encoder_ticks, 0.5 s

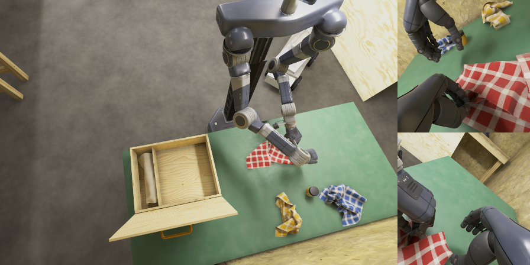R joints -4 51 -36 48 64 -76 -65, 529 75 943, -5 5 -100, -3 100 5, 53, tips 15 12 125, 21 81 125, 4 81 125, -13 81 122, -28 83 109. L joints 57 -22 -73 97 -44 -55 43, 422 65 864, 8 -6 -99, -94 -34 -6, 0, tips 17 -46 121, 21 -59 125, 4 -60 124, -13 -55 122, -28 -57 109. Torso joints 696. Base. Camera 710 -538 2060, -38 9 -92, 24 97 0
1997,2626,1643,2589,2773,1180,1307,53,15,12,125,21,81,125,4,81,125,-13,81,122,-28,83,109,2696,1794,1218,3156,1551,1417,2536,0,17,-46,121,21,-59,125,4,-60,124,-13,-55,122,-28,-57,109,696,0,0,2048

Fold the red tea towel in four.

1998,2625,1643,2593,2773,1179,1309,53,15,12,124,21,81,125,4,81,125,-13,81,122,-28,83,109,2624,1835,1244,3181,1580,1374,2567,0,19,-69,109,20,-40,118,4,-51,121,-13,-53,122,-28,-56,109,696,0,0,2048
